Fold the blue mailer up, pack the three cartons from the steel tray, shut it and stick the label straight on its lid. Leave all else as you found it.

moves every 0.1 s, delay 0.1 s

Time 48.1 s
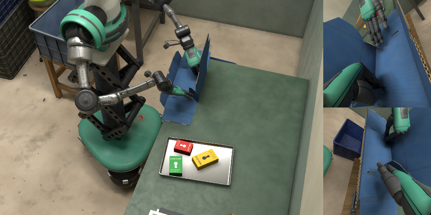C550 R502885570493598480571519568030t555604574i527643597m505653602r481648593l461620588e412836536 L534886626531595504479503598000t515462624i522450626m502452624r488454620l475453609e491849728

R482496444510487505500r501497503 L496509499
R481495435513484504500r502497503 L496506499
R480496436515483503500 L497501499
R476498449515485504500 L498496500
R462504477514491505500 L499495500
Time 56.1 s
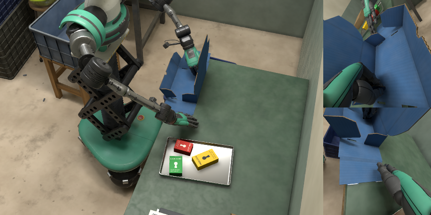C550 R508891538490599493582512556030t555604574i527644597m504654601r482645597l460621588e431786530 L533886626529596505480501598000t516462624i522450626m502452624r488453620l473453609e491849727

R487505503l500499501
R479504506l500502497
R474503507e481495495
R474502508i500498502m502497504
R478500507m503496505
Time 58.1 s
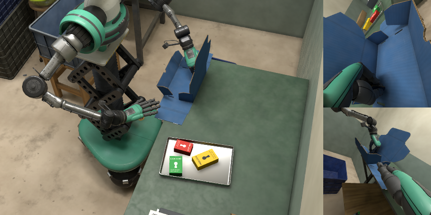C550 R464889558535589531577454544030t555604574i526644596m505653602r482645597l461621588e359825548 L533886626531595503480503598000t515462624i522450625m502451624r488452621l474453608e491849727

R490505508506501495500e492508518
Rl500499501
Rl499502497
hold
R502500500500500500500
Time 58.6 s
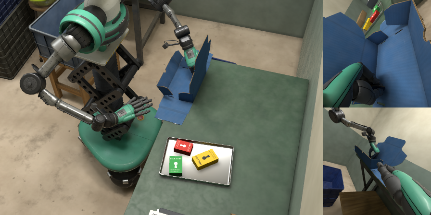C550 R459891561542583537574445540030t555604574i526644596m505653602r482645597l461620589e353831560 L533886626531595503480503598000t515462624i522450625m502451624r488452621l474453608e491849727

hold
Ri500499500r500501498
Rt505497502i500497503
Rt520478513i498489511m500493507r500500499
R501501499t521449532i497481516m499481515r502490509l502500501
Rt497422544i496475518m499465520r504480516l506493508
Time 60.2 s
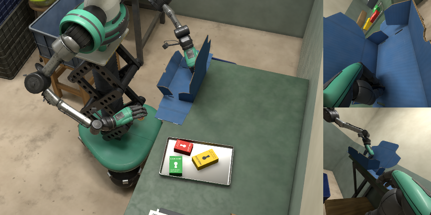C550 R461896562563569535563428528077t515502625i521592625m504595625r487595622l472597606e353841571 L533886626531595503480503598000t515462624i522450625m502451624r488452621l474453608e490849727

R522533511508518468500t500502500i500499500m501500500r500497500 L501516501
R526524507505512478500t500511500i500495500m501500500r500499500
R528515502502507489500t500501500i500499500m500498500
R529508497501503497500t500505500i500496500
R528505495t500496500i500501500
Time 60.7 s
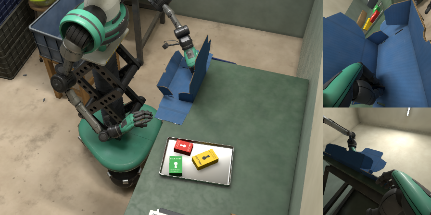C550 R473907566591534523533406509068t515507625i521588625m504591625r487590622l472592608e374863593 L533886626531595503480503598000t515462624i522450625m502451624r488452621l474453608e490849727

R523500496500500500500
R513492497500499500500
R506482497500497501500
R503474497500495501500
R503471497499492502500
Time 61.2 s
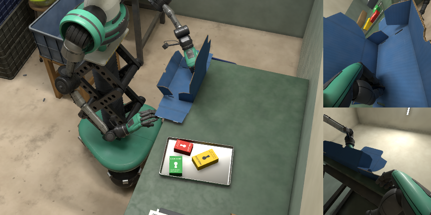C550 R481903565591534525532406509070t515504625i521589626m504589625r487590622l472592608e379865592 L533886626531595503480503598000t515462624i522450625m502451624r488452621l474453608e490849727

R504472497499489503500
R507472497498485505500
R511469499497483505500m500502500
R515467503495481506500
R519467507495480506500 L501516502
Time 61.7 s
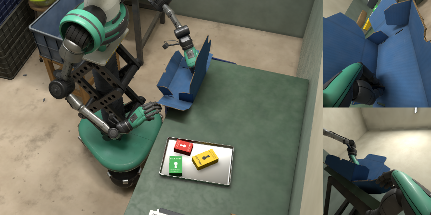C550 R483888565581540543535408520070t515504625i521589626m504588625r487590622l472592608e375861582 L533886626531595503480503598000t515462624i522450625m502451624r488453621l474453608e490849727

R518474510498482508500
R513484512504486511500
R508493513513489515500i500503500
R505496514520490520500e506494481
R503497514527489525500e506493481
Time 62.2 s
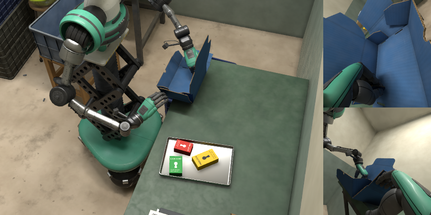C550 R487879572558548566544414524070t515504625i520589626m504590625r487590622l472592608e379858567 L533886626531595503480503598000t515462624i522450625m502451624r488453621l474453609e490849727

R502497514531489528500e507494483
R502496512532490529500i501501499e508495486
R502496510531490529500e507497491
R502496508528492525500e507502500
R502497506523493521500i501502500e505504503
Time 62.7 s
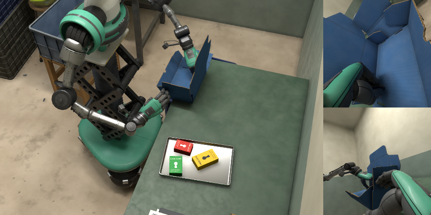C550 R486876579523526594580440497070t515504625i521589625m504590625r487590622l472592608e382855559 L533886626531595503480503598000t515462624i522450625m502451624r488453621l474453608e490849727

R502498504516496514500
R503500501508498508500
R503501500503499503500
hold
hold
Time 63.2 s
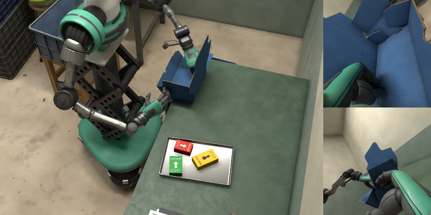C550 R486874581515510598589456491071t515504625i522590625m504590625r487590622l472592608e384856560 L533886626531595503480503598000t515462624i522450625m502451624r488453621l474453609e491849727

Ri500501501
hold
R503501500i499501500
Ri499501500
hold
R503501499
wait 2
Ri500501499
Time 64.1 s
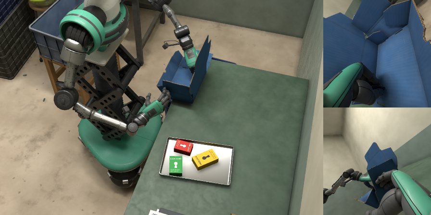C550 R486874581515511598589455491071t515504625i521590626m504590625r487590622l472592608e384856560 L533886626531595503480503598000t515462624i522450625m502451624r488453621l474453609e491849727

Re502509513
R503501500500500501500e505516527
Re508520536
Re512519536
R502502499i499500500e515518536
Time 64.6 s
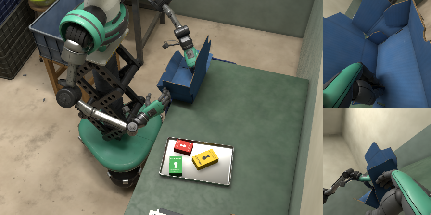C550 R486874581515511598589456491071t515504625i521590625m504590625r487590622l472592608e386861569 L533886626531595503480503598000t515462624i522450625m502451624r488453621l474453609e490849727

Re519515536
R503501499500500501500e522513536
R503501499i500500501e525510535
Re528508534
Re527505529
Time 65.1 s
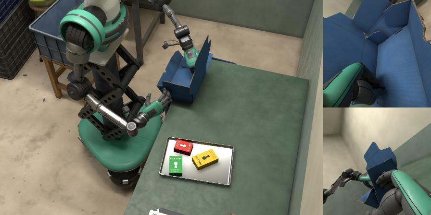C550 R486874581515510598589456491071t515504625i520589625m504590625r487590622l472592608e395868587 L533886626531595503480503598000t515462624i522450625m502451624r488453621l474453609e491849727

R503501500i501500500
hold
hold
hold
Re494500495
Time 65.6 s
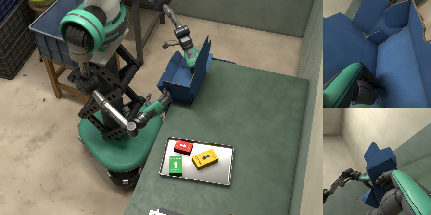C550 R486874581515510598589456491071t515504625i521589626m504590625r487590622l472592608e402870594 L533886626531595503480503598000t515462624i522450625m502451624r488453621l474453609e490849727

Re483498484
Re475495473
R502500500i500500499e473491468
R502500500500500500500e475489466
Re478487465
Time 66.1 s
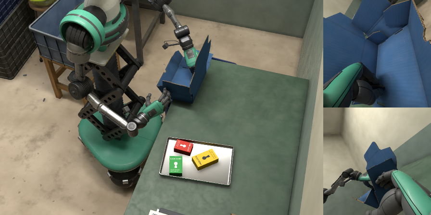C550 R486874581515511598589456491071t515504625i521589625m504590625r487590622l472592608e394868585 L533886626531595503480503598000t515462624i522450625m502451624r488453621l474453609e491849727

Re481486465
Re484484465
R501501500i500500501e487483468
R500501506500507498500e483491493
R499500513500516496500
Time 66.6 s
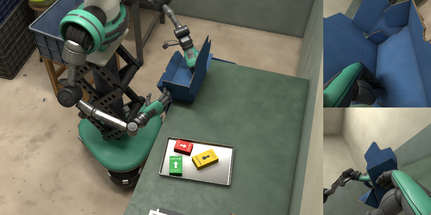C550 R486874581515511598589456491071t515504625i521589625m504590625r487590622l472592608e385861567 L533886626531595503480503598000t515462624i522450625m502451624r488453621l474453609e491850727

R499501520501524494500
R500501523501530492500
R502501522503531491500e480504574
R504501518506529491500e491502569
R506502512506521492500
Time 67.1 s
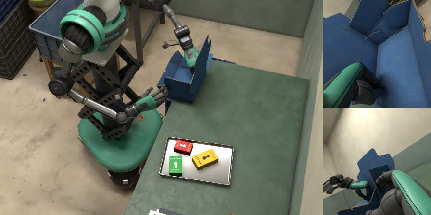C550 R486875589553505585574448457071t515504625i521590626m504590625r487590622l472592608e372862590 L533886626531595503480503598000t515462624i522450625m502451624r488453621l474453609e491849727

R508502507503514493500
R514500501499507495500
R520500496497502496500
R524500493496499497500
R524499492496498497500t500499500r500499500
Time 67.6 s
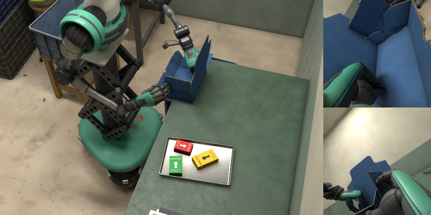C550 R491874592571495571556442440071t515504625i521589626m504590625r487590622l472592608e376863605 L533886626531595503480503598000t515462624i522450625m502451624r488453621l474453609e491850727

R520499494494499498500t500505500i500498500m500498500r500494500l500495501
R515499497492501499500t499507500i500497500
R510498502485503504500r500496500
R507496505478504509500t498507500i500497500m500497500r500497500l500498500
R506494508471505513500t498506500i500497500m500496500r500497500l500497500
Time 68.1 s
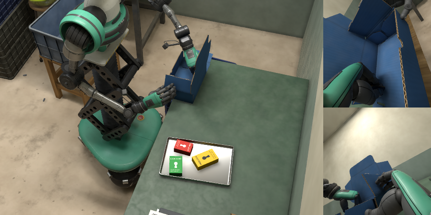C550 R498874590571502571554434448067t517506625i521587625m504589625r488585622l472587609e382866602 L533886626531595503480503598000t515462624i522450625m502451624r488453621l474453609e491850727

R506494510468507516500
R506495510468508516500t498503500i500499500m500498500
R506497509471508516500t497502500
R506499507476507514500t498500500i500501500e482481442
R505499505482505510500e492487460
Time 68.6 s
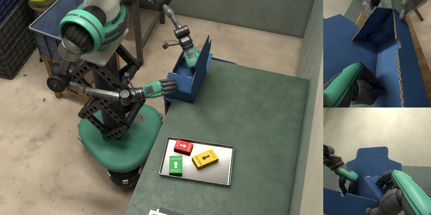C550 R499873593571551549567429477062t517508625i521585625m504586625r488582622l472584609e369860590 L533886626531595503480503598000t515462624i522450625m502451624r488453621l473452609e491850727

R505500503487504507500t498499499e500500504
R505501503490504506500i501501500m500501500
R505503502490505507500t498499500
R505503501490504508500
R505503501490504508500
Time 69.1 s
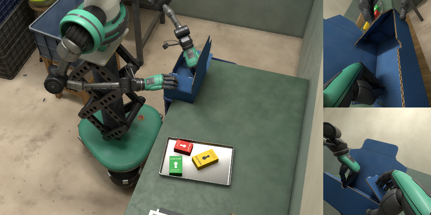C550 R500872595567568529573433488066t517506624i521587625m504587625r488582622l472584609e368859591 L533886626531595503480503598000t515462624i522450625m502451624r488453621l473452609e491849727

R505504502488504509500
R506505503484506512500e515504538
R506505502484506512500e514503529
R504503500490505508500t499500500e508502512
R503503499e502501501
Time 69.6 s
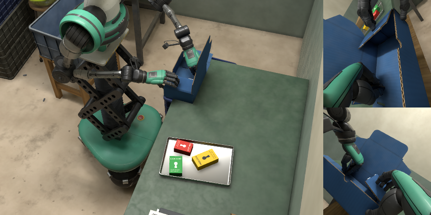C550 R501873596558581507582442496067t516505625i521588625m504587625r488582622l472584609e373862610 L533886626531595503480503598000t515462624i522450625m502451624r488453621l473452609e491849727

hold
hold
hold
Re499501492
Re497502478
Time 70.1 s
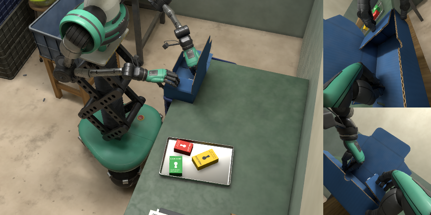C550 R501873596556583503583444496068t516505625i521588625m504587625r488582622l472584609e374862610 L533886626531595503480503598000t515462624i522450625m502451624r488453621l473452609e491849727

Re495502465
Re496501460
R503502498e497499460
Re499497460
R503502498499501502500e502497467
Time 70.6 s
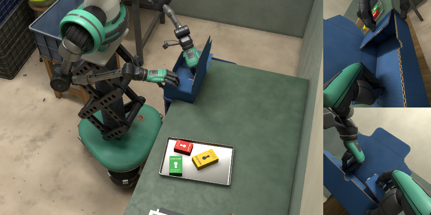C550 R501873597556583503583444496068t516504625i521587625m504587625r488582622l472584609e372862595 L533886626531595503480503598000t515462624i522450625m502451624r488453621l473452609e491850727

R504503500494504505500e508503492
R505505502487507510500
R507506505481509515500e528514525
R508506506476510519500e539515511
R508506505472511521500e549515494
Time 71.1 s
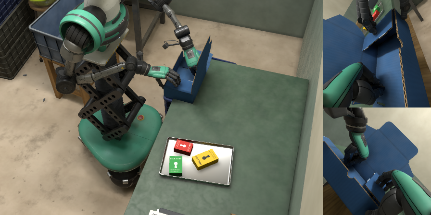C550 R502875598544588481590455499069t516504625i521588625m504587625r488582622l472584609e377864593 L533886626531595503480503598000t515462624i522450625m502451624r488453621l473452609e491849727

R507507503471511521500e556512485
R507507502473510519500e558508480
R507506501477508516500e553503481
R505505500485506511500e535500489
R503503499493503506500
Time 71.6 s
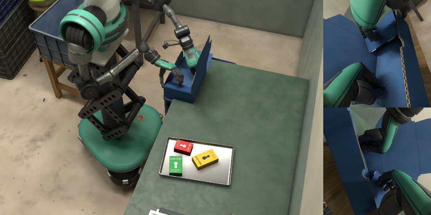C550 R503877598513577438598483498069t516504624i521587625m504587625r488582622l472584609e402869588 L533886626531595503480503598000t515462624i522450625m502451624r488453621l473452609e491850727

R502502498
hold
hold
R502502498500500502500
R501501498501498508500e510499494
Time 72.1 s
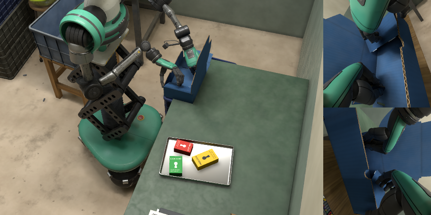C550 R503877598510575435599485497069t516504625i521587625m504587625r488582622l472584609e406869587 L533886626531595503481503598000t515462624i522450625m502451624r488453621l473452609e491849727

R500499497503495515500e518498489
R498496497504489520500
R496494496505484523500i500500501m500502501r500508500l500508499
R496494495505479523500t500499500
R498495493506476520500m500502500
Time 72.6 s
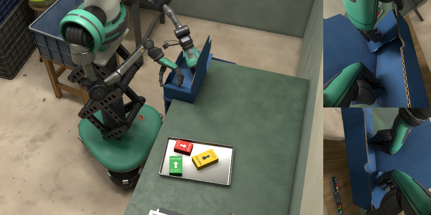C550 R501875597498579439598513514070t515505625i521591625m504588625r488586622l472589609e413868584 L533886626531595503480503598000t515462624i522450625m502451624r488453621l473452609e491849727

R504498489507475514500
R509500487509477508500i501497500
R510501489508484503500i501497500
R508502492505492501500
R505502496502497500500
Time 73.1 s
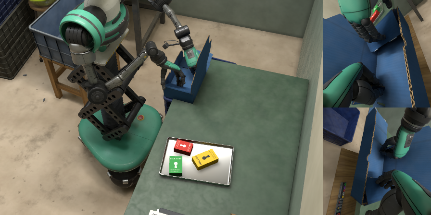C550 R503874593505586448583525550071t515504625i522589626m504590625r488590622l472592608e415866578 L533886626531595503480503598000t515462624i522450625m502451624r488453621l473453609e491849727

R504502498
hold
Ri499499499
hold
R503502497503497501500t500505500i499495500m500494500r500494500l500493501
R504503496509491502500t500510500i500490501m500489501r500489500l500488501
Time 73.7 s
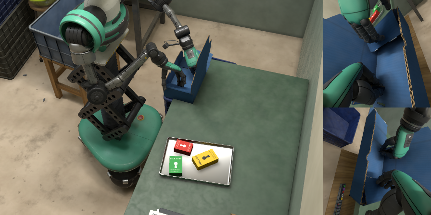C550 R504874593507586450582524552070t515504625i521588625m504589625r488589622l472591608e415866577 L533886626531595503480503598000t515462624i522450625m502451624r488453621l473452609e491849727

R505505494515483503500t500511500i500486501m500488500r500488500l500488500
R506506492521477504500t499511500i500488500m500488500r500488500l500490500
R507507490525475505500t499510500i500489500m500488500r500490500l500496500
R508507491525476505500t500509500i500494500m500495500r500495500l500495500
R509508493523478505500t500503500i500495500m501500500r500497500l500496500
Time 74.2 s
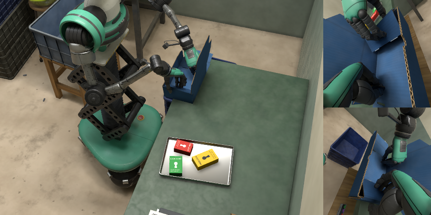C550 R506876591512598482559507581039t515519625i521573626m503574626r488572622l472576609e415865573 L533886626531595503481503598000t515462624i522450625m502451624r488453621l473452609e491849727

R511509496521480505500t500504500
R511509497517484504500t500505499i500495499m500497500r500494500l500494500
R510510498508490501500t500507498m500495499
R509511499497496496500t500509498i500496499m500495499r500495500l500495500
R508514500486500489500t499510498i500496499m500497499
